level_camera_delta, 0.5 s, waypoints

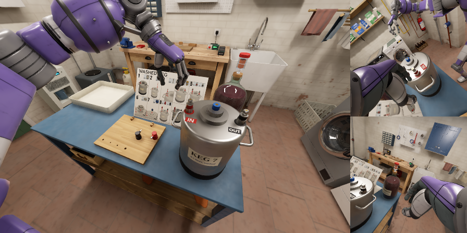R 405 132 138, -25 93 26, 21 -21 95, 20, tips 15 29 125, 24 64 125, 6 64 125, -10 40 66. L -16 184 367, 1 100 0, -93 0 36, 40, tips 15 -19 124, 23 -74 125, 7 -74 125, -10 -40 66. Base. Head 18 43. Camera 523, 0 68 74, 100 0 0

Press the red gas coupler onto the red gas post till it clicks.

R500500500500500500499t500500500i500500500m500500500r500500500 L432582523500500501501t500500500i500500500m500501500r500499500 B499500500
